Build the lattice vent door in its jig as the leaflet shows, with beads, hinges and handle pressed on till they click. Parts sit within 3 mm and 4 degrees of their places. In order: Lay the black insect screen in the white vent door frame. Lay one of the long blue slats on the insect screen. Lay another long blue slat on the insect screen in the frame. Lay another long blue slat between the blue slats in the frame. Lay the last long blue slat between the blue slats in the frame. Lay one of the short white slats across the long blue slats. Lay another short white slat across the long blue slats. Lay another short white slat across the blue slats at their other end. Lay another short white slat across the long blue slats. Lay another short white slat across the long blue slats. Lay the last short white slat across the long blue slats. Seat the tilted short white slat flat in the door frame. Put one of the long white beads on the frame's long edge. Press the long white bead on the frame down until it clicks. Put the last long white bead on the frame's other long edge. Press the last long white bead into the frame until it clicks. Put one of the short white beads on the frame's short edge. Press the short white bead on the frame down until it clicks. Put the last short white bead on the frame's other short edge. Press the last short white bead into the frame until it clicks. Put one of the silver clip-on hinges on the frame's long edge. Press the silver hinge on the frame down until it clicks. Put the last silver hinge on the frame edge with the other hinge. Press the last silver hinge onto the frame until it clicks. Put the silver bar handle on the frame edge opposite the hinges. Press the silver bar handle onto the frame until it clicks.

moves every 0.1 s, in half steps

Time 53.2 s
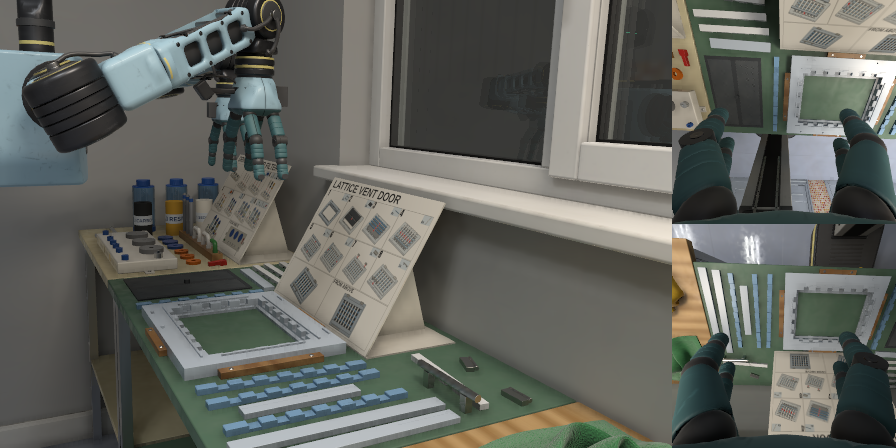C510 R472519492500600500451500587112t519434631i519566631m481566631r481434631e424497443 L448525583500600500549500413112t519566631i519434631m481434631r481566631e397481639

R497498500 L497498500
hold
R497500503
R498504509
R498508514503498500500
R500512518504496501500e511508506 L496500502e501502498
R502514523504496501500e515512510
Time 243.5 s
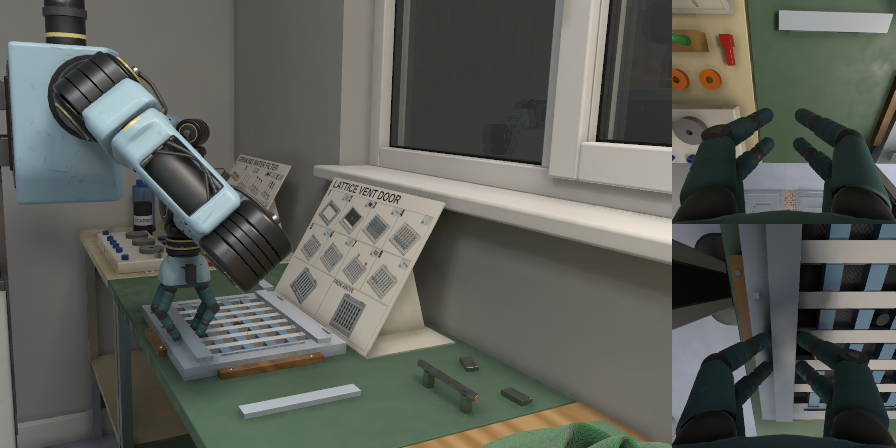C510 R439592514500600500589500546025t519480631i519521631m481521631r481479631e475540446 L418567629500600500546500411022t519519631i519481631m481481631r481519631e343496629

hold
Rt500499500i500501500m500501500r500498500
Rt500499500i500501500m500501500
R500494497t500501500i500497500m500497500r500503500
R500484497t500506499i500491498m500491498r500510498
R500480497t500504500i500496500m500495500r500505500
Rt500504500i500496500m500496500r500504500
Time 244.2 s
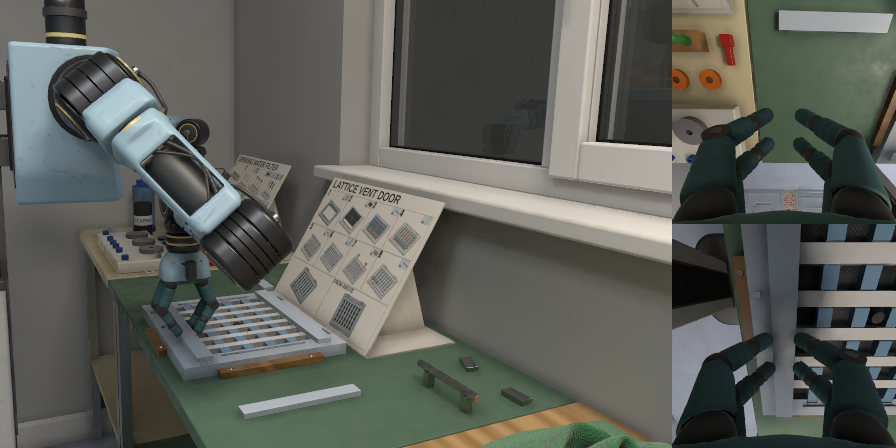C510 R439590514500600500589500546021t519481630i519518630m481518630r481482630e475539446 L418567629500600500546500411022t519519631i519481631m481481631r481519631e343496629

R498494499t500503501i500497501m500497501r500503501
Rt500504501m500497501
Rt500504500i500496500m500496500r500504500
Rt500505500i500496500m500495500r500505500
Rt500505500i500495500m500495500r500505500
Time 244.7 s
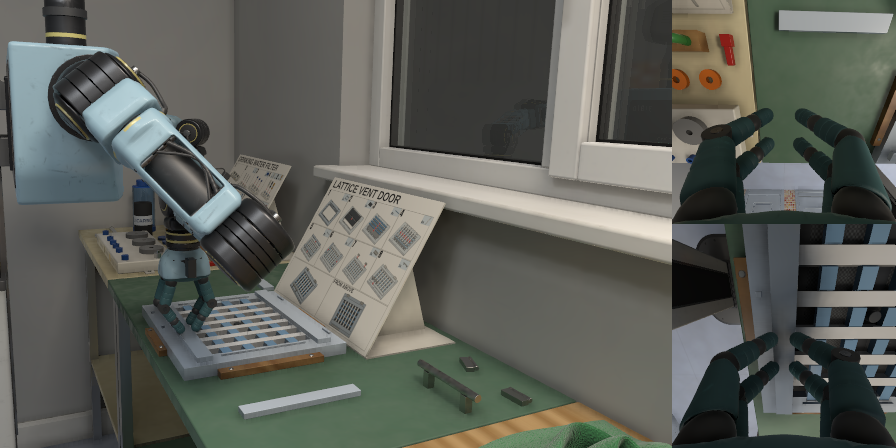C510 R439589514500600500589500546011t519486631i519514631m481513631r481487631e475539447 L418567629500600500546500411022t519519631i519481631m481481631r481519631e343496629

Rt500505500i500496500m500495500r500505500
Rt500505500i500496500m500495500r500505500
Rt500505500i500496500m500495500r500505500
R500502497t500504500i500496500m500496500r500504500
R500508497t500501500m500499500r500501500
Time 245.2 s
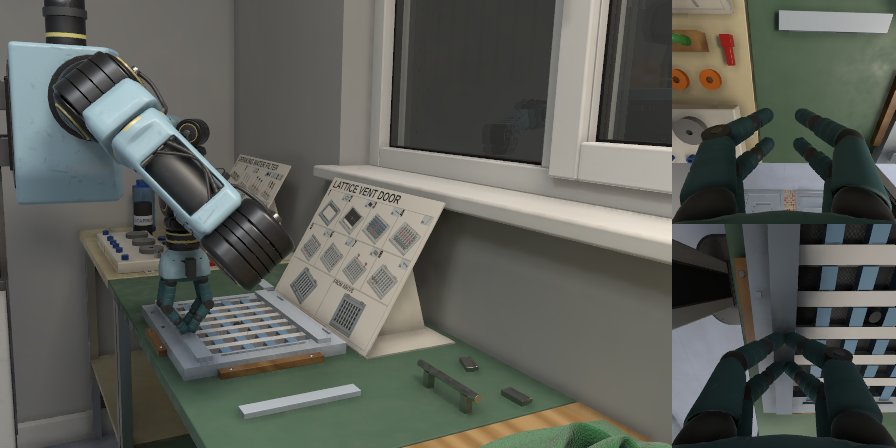C510 R439589514500600500589500546000t519494631i519508631m481507632r481493632e475539447 L418567629500600500546500411022t519519631i519481631m481481631r481519631e343496629

R500514497t500505498i500493497m500492497r500508497
R500518497t500506497i500492496m500491496r500509496
R500522497t500510495i500485493m500484492r500516492
R501524498t500513493i500481490m500479489r500520489
R501524498m500480489
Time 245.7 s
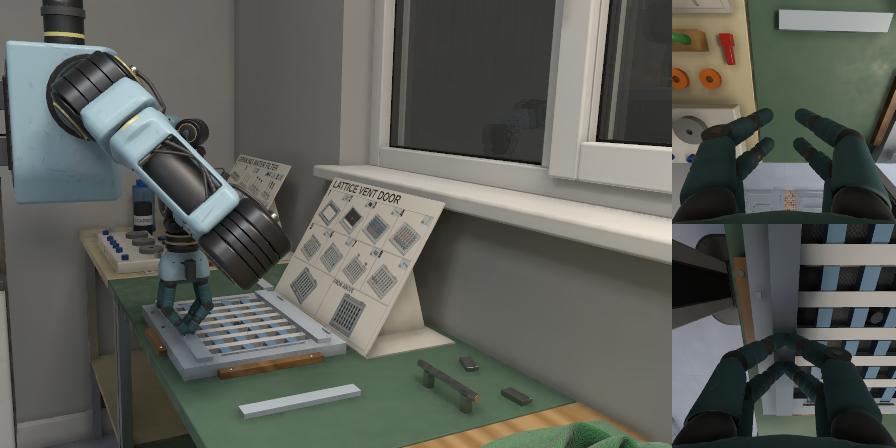C510 R439590514501600501589499546000t519496630i519506630m481505631r481495630e475539446 L418567629500600500546500411022t519519631i519481631m481481631r481519631e344496629

Rt500512494
R500524497
hold
hold
R500528497
R500530497
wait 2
R500518497
R500508497
R500506500
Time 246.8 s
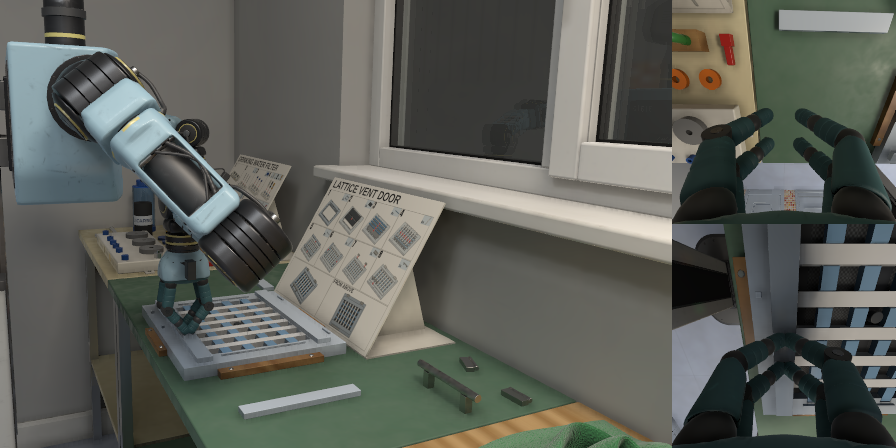C510 R439590514500600501589499546000t519496630i519506630m481505630r481495630e475540446 L418567630500600500546500411022t519519631i519481631m481481631r481519631e344496629

R499506502
R497506503
R496506505
hold
hold
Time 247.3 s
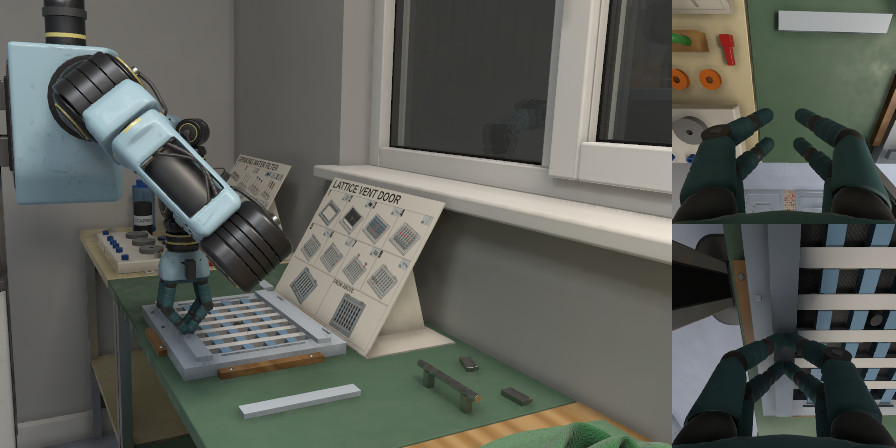C510 R439590515500600500589500546000t519496630i519506630m481505630r481495630e475540448 L418567629500600500546500411022t519519631i519481631m481481631r481519631e343496629

hold
R498506499
R500506497
R500512497
R500516497
R500520497
R500522497
hold
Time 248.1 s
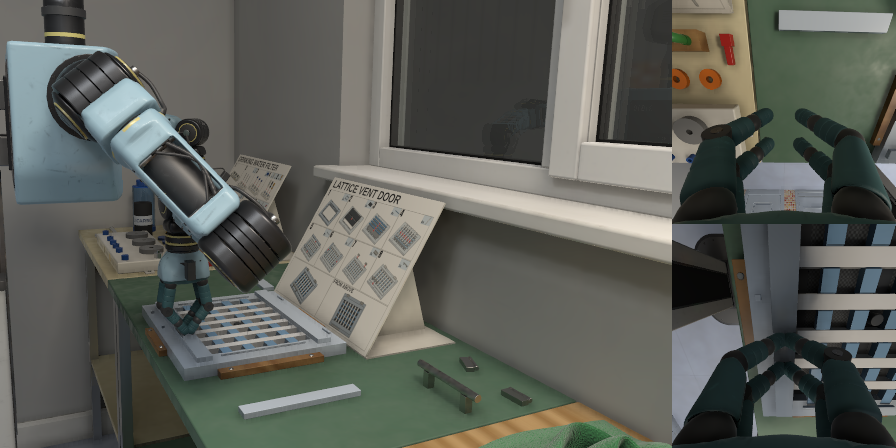C510 R439590515501600500589499546000t519496630i519506630m481505630r481495630e475540447 L418567629500600500546500411022t519519631i519481631m481481631r481519631e344496629

hold
R498508499
R498494499
R498486499
R503478497e510490503
R510482491500492500500
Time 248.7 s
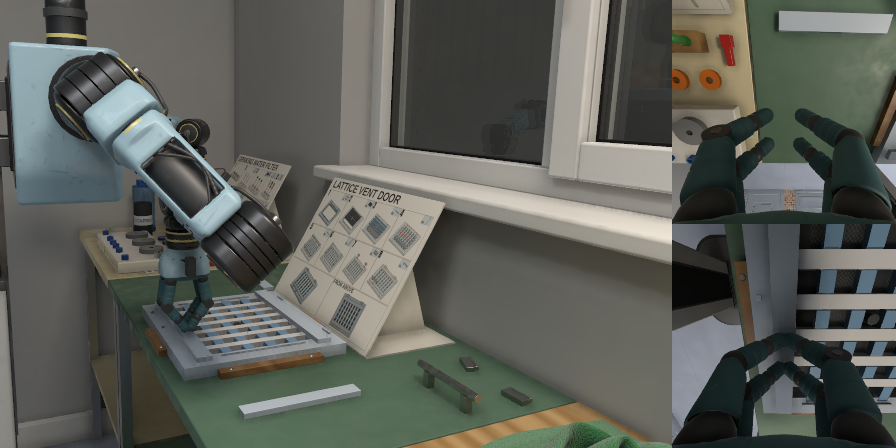C510 R439588515500600500589500546000t519496630i519506630m481505630r481495630e475540448 L418567630500600500546500411022t519519631i519481631m481481631r481519631e343496629

R527492483500482500500m500481490
R554498469500464500500t500504497i500490494m500489494r500510494
R581500453500446500500t500491500i500505499m500505499r500494499
R602500437500430500500t500482501i500516501m500517501r500483501
R612498424500420500500t500483502i500517502m500518501r500483501
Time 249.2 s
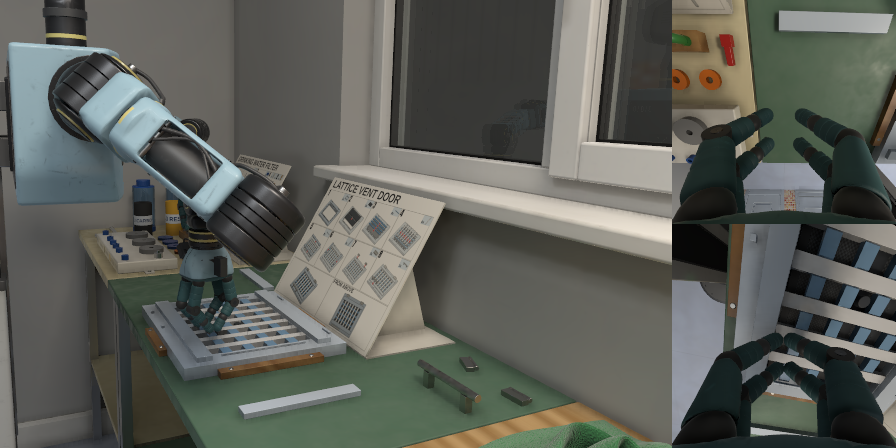C510 R453587507500600500570500571006t519488630i519510630m481510630r481490630e479529435 L418567630500600500546500411022t519519631i519481631m481481631r481519631e343496629

R613498414500416500500t500488501m500514501
R611498407500416500500
R606498401498416499500i500503500
R600498396498414499500
R589498390498414499500
